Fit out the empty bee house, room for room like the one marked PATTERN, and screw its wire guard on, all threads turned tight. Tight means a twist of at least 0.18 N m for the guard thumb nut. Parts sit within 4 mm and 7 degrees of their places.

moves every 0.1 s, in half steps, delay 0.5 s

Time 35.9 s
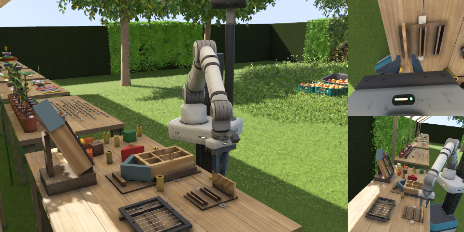C514 R542628528500600500414500449030e534521607

hold
hold
R500500500500500500470
hold
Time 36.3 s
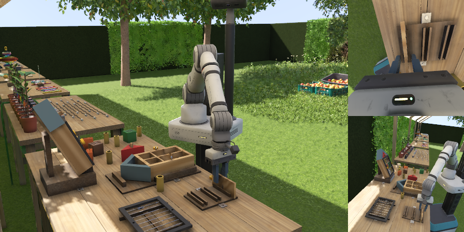C514 R542636528500600500414500449030e534525604

hold
hold
hold
hold
hold
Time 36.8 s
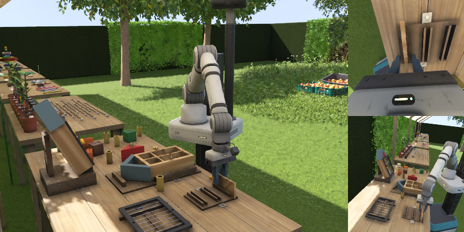C514 R542637528500600500414500449028e534525604

hold
hold
hold
R500480500
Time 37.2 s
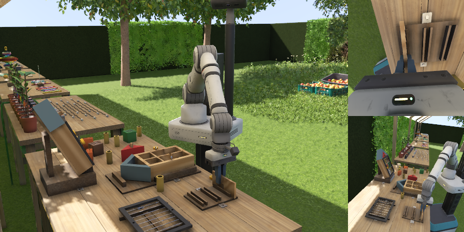C514 R542637528500600500414500449007e534525604

R498460502
R493442509
R484432521
R464426541
R444428563
R430438578
R424452585
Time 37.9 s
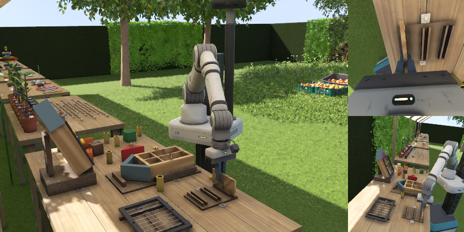C514 R542631529500600500414500449007e533521607

R421464591
R421472593
R419478593
R419482591
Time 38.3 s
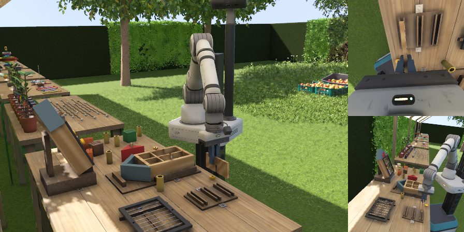C514 R533616539500600499414500449007e528507619

R423486587
R428490582
R437494572
R446498561
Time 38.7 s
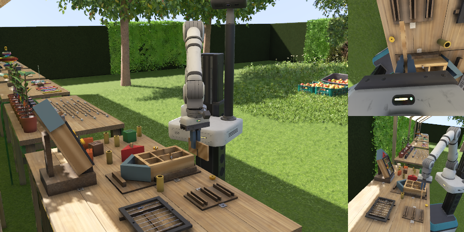C514 R516609558500600499414500449007e520495635

R457508548
R469518535
R484524519
R495524506
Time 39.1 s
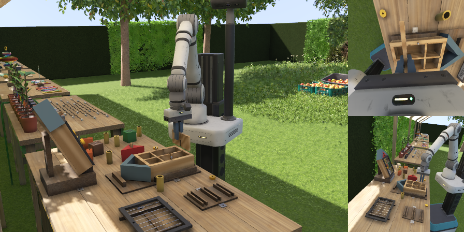C514 R500606576500600500414500449007e515489647

R500516500
hold
hold
hold
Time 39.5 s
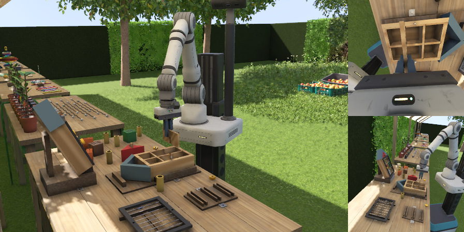C514 R491609585500600500414500449007e513488650

hold
hold
hold
hold
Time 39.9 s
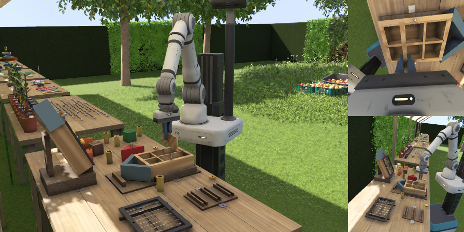C514 R491612585500600500414500449007e512489649

hold
R502522500501500486500
R502544500504500474500
R498544500504500478500
R498526500501498488500
R498510502499494494500
R494508501498492498500
R492508503502494500500
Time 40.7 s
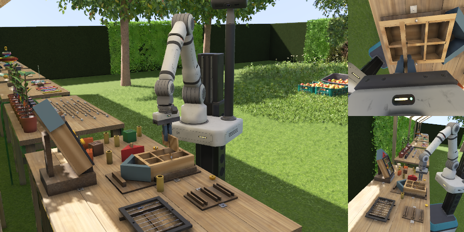C514 R491616585509600502414508449007e509491644

R493508505504498502500
R496502504506500505500
R498504504507500507500
R496504502507504507500
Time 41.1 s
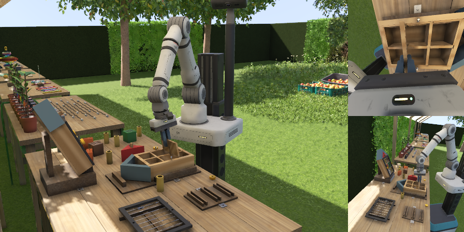C514 R490620585515599503417514446007e506493641

R496504502505508507500
R500508500499506510500
R504510500495502516500
R506508501490498517500
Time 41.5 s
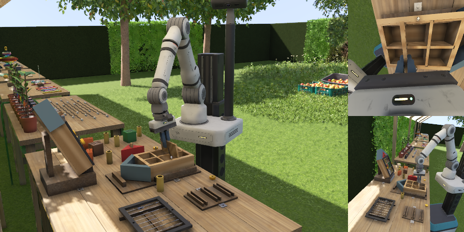C514 R490620585513599506417514446007e506494640

R508508501491498515500
R506506501
R504502500498498502500
hold
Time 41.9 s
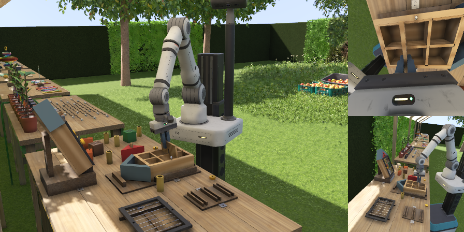C514 R490622585505600504414506449007e508494640

hold
R502508500
R502518500
R502526500
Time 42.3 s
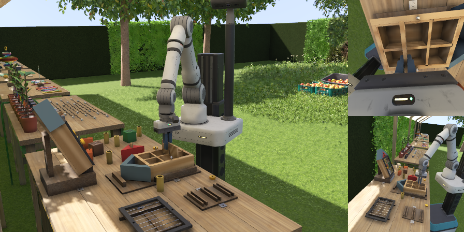C514 R491623586499600500414499449007e510493641

R502532500
R502538500
R502542500
R502534500
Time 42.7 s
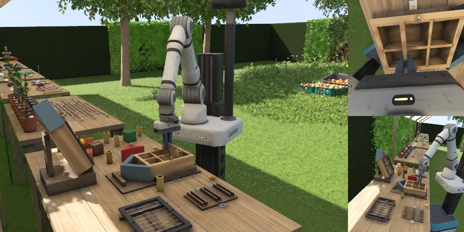C514 R491625586499600499414499449007e510493640

R502520500
R502508500
hold
hold
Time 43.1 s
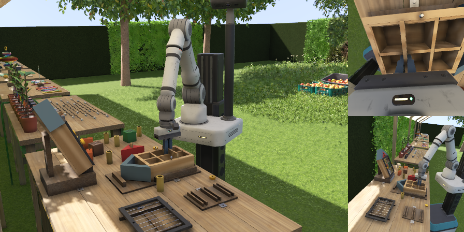C514 R491633585500600500414500449007e508497635

R502504500500500500513
hold
hold
R500500500
hold
